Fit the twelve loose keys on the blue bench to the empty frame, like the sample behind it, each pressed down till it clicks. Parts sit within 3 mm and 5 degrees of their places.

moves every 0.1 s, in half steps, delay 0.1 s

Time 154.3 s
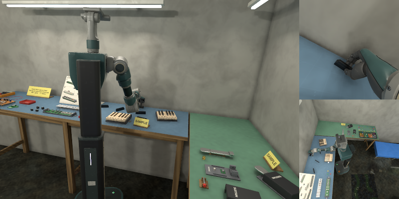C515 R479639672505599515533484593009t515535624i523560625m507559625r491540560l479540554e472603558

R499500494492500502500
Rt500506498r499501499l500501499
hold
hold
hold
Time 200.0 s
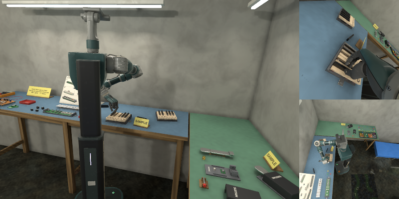C515 R428626594500600500598500480007t515536625i524559625m506558625r490540566l478539559e472543612

Rt500505500i500495500m500495500
Rt500505500i500495500m500495500
Ri500495500
R498504498t500505498i499499499m500499499
R498510498t501510497i499497499m500496498r500501498l501501498
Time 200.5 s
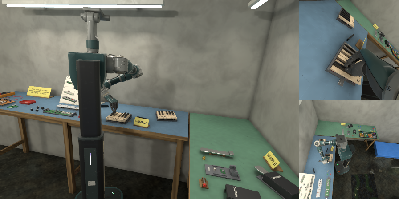C515 R428626594500600500598500480000t515542625i524552626m506552626r490540566l478539559e472543612

R497514497t501509497r500500497l501501497
R499514496t500505498i500498499m500498499r500500497
R500514498t500504499r500500497l500500498
R502516498r500500497l500500498
R500516500t500509497i499496499m500497499r500501498
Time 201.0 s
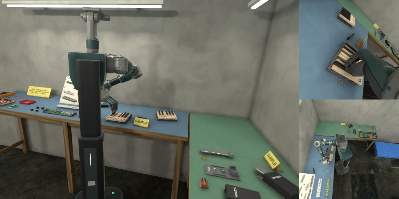C515 R428629594500600500598500480000t515543624i524553625m506551624r490540562l479540556e472545612

R502518498t501513495i498494498m500496499r500501498l500501498
R502518498r500501497l501501498
Rl501501498
Rt501514495r500501497l500501498
hold
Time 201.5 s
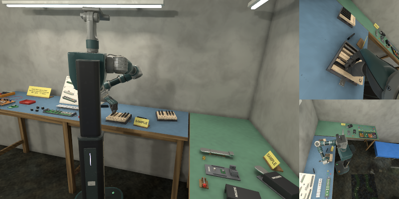C515 R428630594499600500598501480000t515543624i523551625m506549623r490541558l479541553e472545611

hold
R500508498r500501499l500500499
R502498498
R502488498
R503478497502502500500t501513495
R510476498500512500500t500506497i500499499m499500499r500499501l500499501
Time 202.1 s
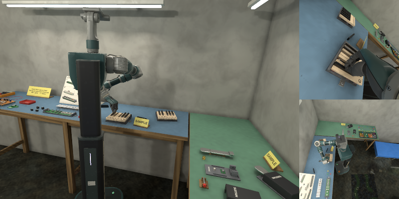C515 R428629594499600500598501480000t516544624i523552625m507550625r490543556l478542551e472545611

R522482497500526500500t500494499i501507500m500508500r500498504l501498505
R543492499500544500500t499485500i501511500m500513500r500499506
R559498499500560500500t499485501i501511501m500512501r500499505l501499507
R569500499500570500500i500507501
R573500498500576500500r500500502l500499502
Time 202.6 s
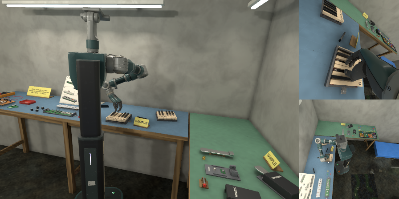C515 R436625595499600500589501453013t515533624i524562625m506562625r490541562l479539556e484543608

R576500500500578500500i499501500m500501500r500500502l500500501e604484442
R576500500500578500500e598484435
R574500500500578502500r500500502e591480431
R574500500500578500500
R574500500500576500500r500499501
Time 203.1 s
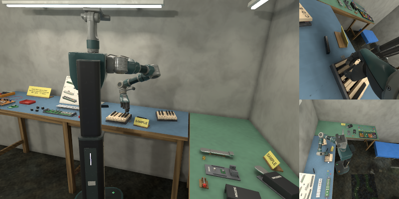C515 R455626595499600500540501408021t515529625i524565626m506565625r490541565l479539559e509539593

R571500499500572500500
R565500498500566500500
R557500500500560500500
R545498500500548500500
R537502500500538500500
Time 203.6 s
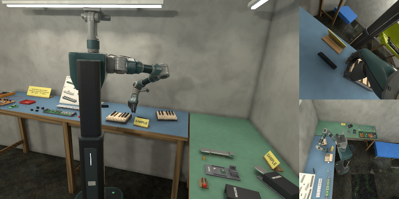C515 R474626596500600500475500403021t515529625i524565626m506565625r490540566l479539559e525536575

R524516499500526500500
R516530499502516500500
R506532499502508500500
R502522498
R499510496
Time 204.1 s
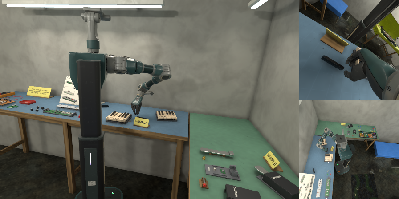C515 R479631596500600501458500409021t515529625i524565626m506565625r490540566l479539559e528536569

R499502496500500500500
hold
hold
R498500498
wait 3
R514502489
R531504481
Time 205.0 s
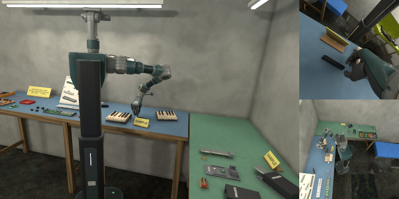C515 R480632596499600501458500409021t515529625i524565626m506565625r490540566l479539559e528536569

R545510474
R545512474500500498500
R534516478
R519518486t500504500i500497500m500497500
R507518492t500506500i500494500m500495500
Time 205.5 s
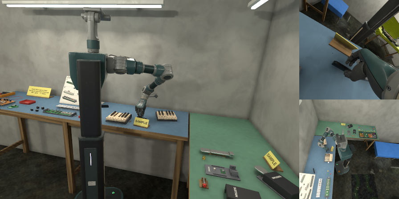C515 R490635590500600500458500409021t515529625i524565626m506565625r490540566l479539559e531535564

R501512496m500495500
R498506498t500505500i500494500m500495500
R498502498t500505500i500494500m500495500
Rt500501500i500496500m500495500
Rt501504499i499498499m500499499
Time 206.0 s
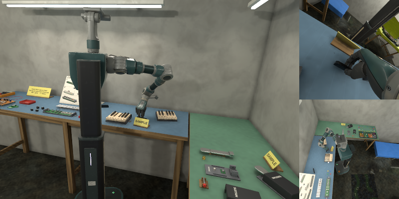C515 R490637590500600500458500409008t515535625i524557626m506558626r490540566l479539559e531536564

Rt501510497i499496498m500498498r500501498l500500498
Rt502515495i499494497m500496497r500500497
Rl501500497
Rt501514495i498492497m499493497r500500497
Rr500500497l501501498
Rl501500498
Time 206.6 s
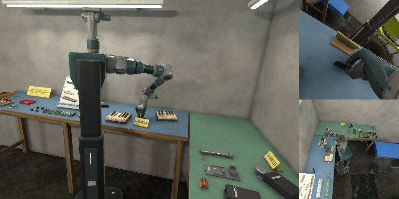C515 R490637590500600500458500409006t515536624i524557626m506558625r491540562l479539556e531536564

Rr500500497l500500498
R498494498
R498486498r499500497l500500498
R493464497500504500500
R485436497502512500500
R467426497505526497500r500501499l500501498
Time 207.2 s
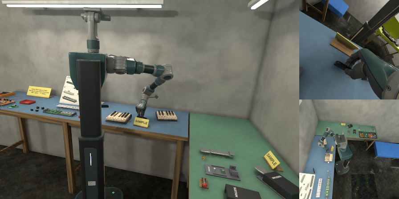C515 R490635590500600500458500409006t514536624i523557625m506558625r490540558l479540553e531535563

R446434498507542496500
R426458498507558494500
R416480500508570492500r500502499l500501499
R410496501508574490500
R408500502508576488500
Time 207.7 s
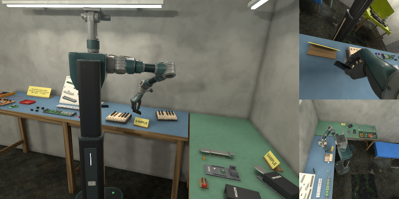C515 R476621590506600505426508433006t514536624i523557625m506558625r490541557l478541551e534530555

R410500501508574488500e496502517
R414500500506570489500e490504529
R420500501504564489500
R428500499502558491500
R439500501501550494500
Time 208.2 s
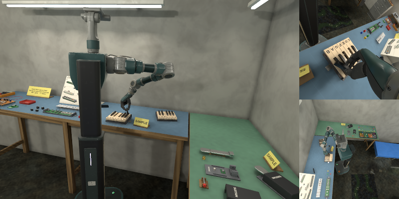C515 R456621591520598502403520488006t514536624i523557625m506558625r490542556l478541551e532532561

R451500501501542494500
R465506499501530494500
R477516497499520496500
R487522499500512498500
R493522497
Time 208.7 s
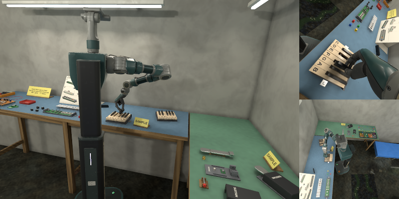C515 R445623591524597495405525519006t514536624i523557625m506558625r490542556l478541551e528537570

R496516499
R497508497
hold
hold
hold
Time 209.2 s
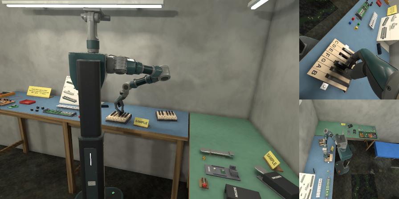C515 R444626591524597494406525522006t514536624i523557625m506558625r490542556l478541551e527538571

hold
R498500498
R494504499500500502500
R491506498
R489508498
R489508498500500502500
R493506497501500504500
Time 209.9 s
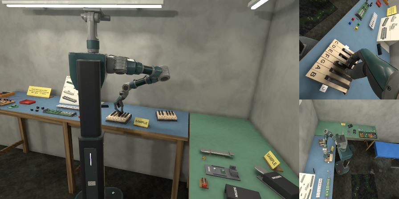C515 R443628592523597495405524522006t514536624i523557625m506558625r490542556l478541551e526539572

R501506496503500512500
R509506494505500523500
R511506494507500531500
R511504495506500529500
R507506496505500523500
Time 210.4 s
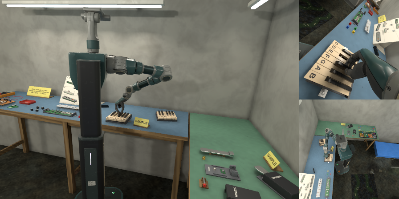C515 R443629591509600497403510522006t514536624i523557625m506558625r490542556l478541551e530538566

R504508499503500514500
R502508498
hold
hold
hold
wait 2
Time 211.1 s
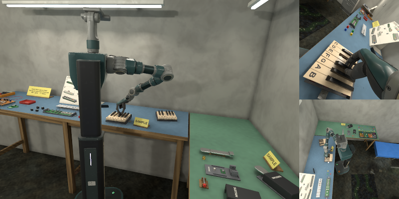C515 R444630591498600499402498522006t514536624i523557625m506558625r490542556l478541551e531537562

R498500498
Rt501510497i499494498m500495498
Rt500503499i500498499m500498499
R497500497t500499500i500501500m500501500
Rt500499500i500501500m500501500
Rt500498500i500502500m500502500
Ri500502500m500502500
hold
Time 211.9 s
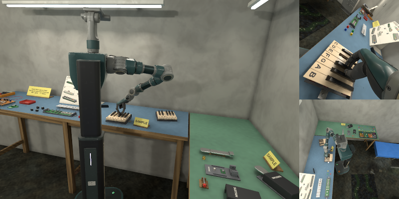C515 R444630591498600499402499522010t514534624i524559626m506560625r490542556l478541551e531537562

Rt500498500
Rm500499500
R497496497m500499500
R497492497t500498500
R498484498t500498500
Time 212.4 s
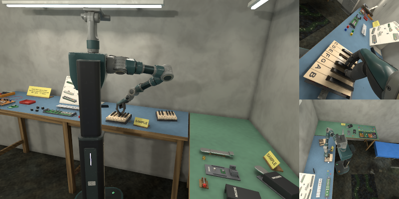C515 R444630591499600499402499522012t514533624i524561626m506560625r490542556l478541551e531537562

R498480498r500499502l500499501
R496480499502498498500t501500500m500501500r500499504l500499503
R496486499500496498500l501498507
Rr500499506
Rl500500503
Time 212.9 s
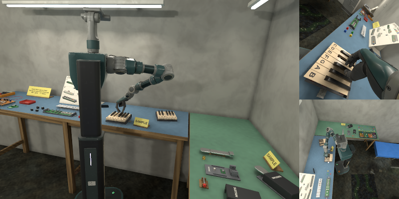C515 R444626591499600499402499520013t515532624i524561626m506561625r490541560l478539555e532535561

Rr500499505l500500502
Rt500502500i500496500m500497500l500500502
Rt500504500i500494500m500495500
Rt500504500i500494500
Rt500504500i500494499m500495500
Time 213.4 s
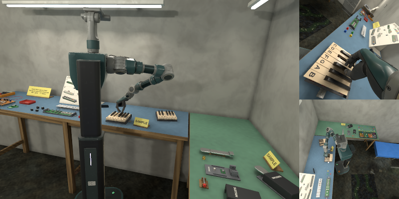C515 R444626591499600499402499520007t515535624i524556626m506558625r490540566l478539559e532535561

Rt500504500i500495499m500495500
Rt500504500i500496500m500495500
Rt500504500
R498504498t500504500
R498510498t500501499
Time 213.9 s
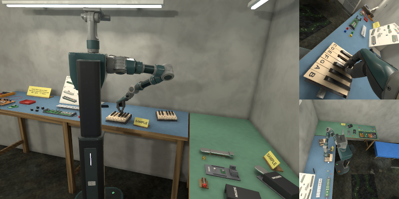C515 R444626591499600499402499520000t515540624i524551626m506551625r490540566l478539559e532535561

R497512497t500505498i499497498m500496498r500500499l501500499
R497512497t501510496i498494497m500494497r500500497l501500497
R497514497t501513496i498494497m500494497
R499516496500500498500t500504499i499498499m500499500r500500497l501500497
R499518496t501506498i499496499m500498499r500500497l500500498
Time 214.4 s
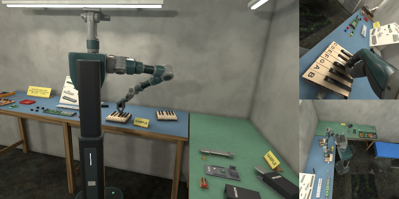C515 R444629592499600499402499520000t515542624i523550625m506549624r490540563l479539557e531536562

R499518496l500501498
R502516498r500501498
Rt501508498i499496499l500501499
Rt501509497i499495498m499497500r499501498l500501499
Rt501511496l500501498
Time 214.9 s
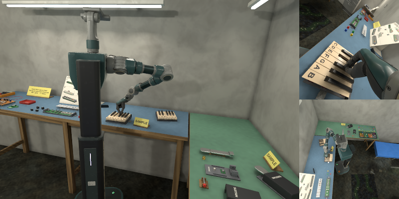C515 R444629592499600500402499520000t515541624i523548625m506548623r491541560l479540554e531537563

Rt501512496i499494498m499496499r500501498
R503512497
R503506497i498494498r500501498l500500499
R501496496
R501486496
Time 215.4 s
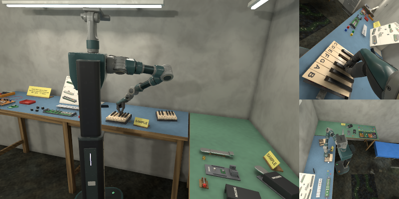C515 R444629592499600499402500520000t515541624i524549625m506548624r490542557l478541552e531537562

R495478503500504500500t501509496i498496498m500498498
R485476516500508500500t501500499i501506502m501505500r500500503l501499502
R473482535500518500500t500490500i501512501m501513501r500499504l501498506e489500525
R456492561500530500500t500487501i501515501m501515501r500498508l500499504
R443498586502542500500i500512499r500499506
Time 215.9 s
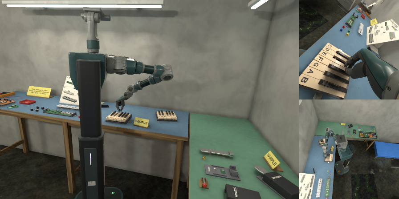C515 R441625597500600499404500529003t515538623i524555626m506556625r490541560l479540555e531536563

R434500601502548500500l500500502
R429498608502552500500t500498500r500500502
R428498610502554500500
R430498610502556500500l500500502
R430498612502556500500
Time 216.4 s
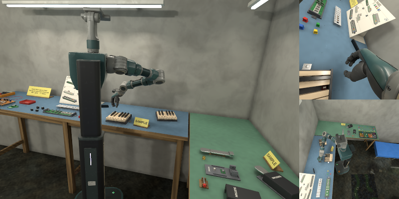C515 R426625620500600499422500562020t515529624i524564625m507564625r490540566l478539558e519548580

R431498607502554500500e414542566
R433498603502550500500
R439498595502546500500
R447500583502542500500
R457500567502536498500
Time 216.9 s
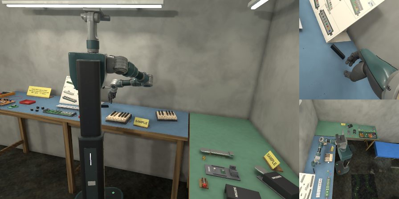C515 R408625649499600500460500592020t515529624i524564625m507564625r490540566l478540559e497558596

R466500552502528498500
R475508536502518500500
R485524524500512500500e465510510
R492532510500506500500e476512503
R495526505e486508501
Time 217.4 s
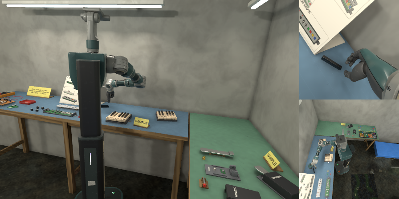C515 R402628660500600499478501598020t515529624i524564625m507564625r490540566l478540559e483563601

R496516499
hold
hold
hold
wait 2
R481502496
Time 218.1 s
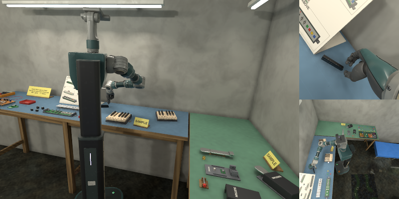C515 R401631661500600500478500598020t515529624i524564625m507564625r490540566l478540559e481564601

R463506492502502500500
R446510489
R448514489
R459518491
R476522493t500503500i500497500m500498500
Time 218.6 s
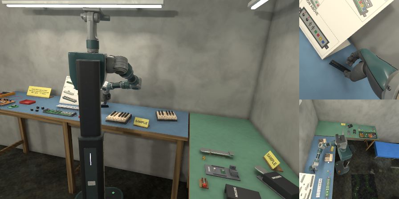C515 R391634659500600500479500598020t515529624i524564625m507564625r490540566l478540559e473567602

R489518496t500505500i500495500m500496500
R497514497
R498508498t500504500i499495500m500496500
Rt500504500i500495500m500496500
R498500498500500498500t500504500i500495500m500496500
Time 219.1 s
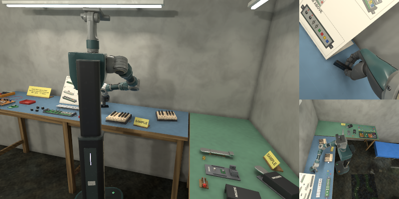C515 R390637659500600500479500598011t515534624i524559625m507560625r490540566l478540559e470569602

Rt500499500i500499500m500495500
Rm500495500
Rt501506498i499496499m499499499
Rt501513496i499494498m499498498r500500498l501500498
Rt502517495i499493498m499497498r500500497
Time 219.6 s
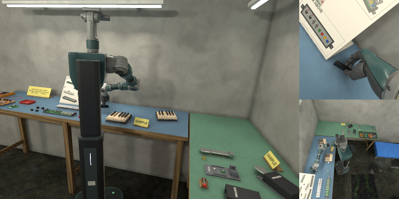C515 R389637659500600500479500598008t515533625i524556626m506556625r490540566l478540559e469569602

Rm500496498l501500497
Rt501514496i498492497m500495498r500500497
Rt501513496r500500497l501500498
R499494496r500500497l500500498
R499484496500498500500
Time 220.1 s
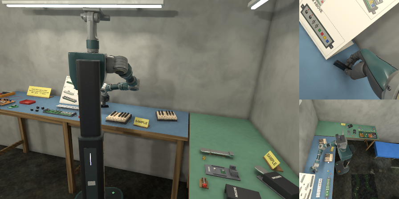C515 R390637659500600500479500598006t515536624i524556626m507557625r490540562l479540556e469569602

R503460493500490500500r500500497l500500498e521476510
R505434487500478500500e538458514
R513424477498460498500r500501497l500501498
R519436467498444498500
R524460462496432499500
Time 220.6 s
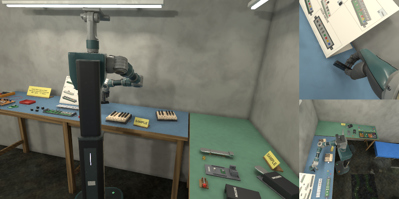C515 R392625656501600500460501592006t515536624i524556626m507557625r490540558l479540553e477562604

R525482458495424497500r499501499l500501498
R525494458495422497500e547452498
R525498456497420497500
R527500457497422497500m499494497r500502499
R527500455497422497500
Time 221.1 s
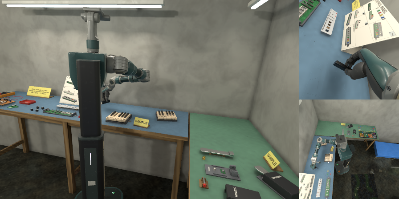C515 R399621645504600499412504548006t514536624i524556626m507557625r490541557l478541551e490551603

R525500458497422497500
R525500456499420496500
R525500456499420494500
R527500453501420494500
R525500454501420496500e489500506
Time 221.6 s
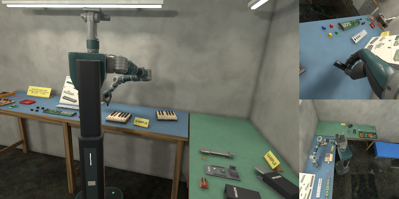C515 R406621635508600502402508482006t514535624i524556626m506557625r490543556l478541551e493548602

R527500455501422496500
R527500457501422496500
R527500455503422495500
R527500453503420495500
R529500455503420495500e490490508
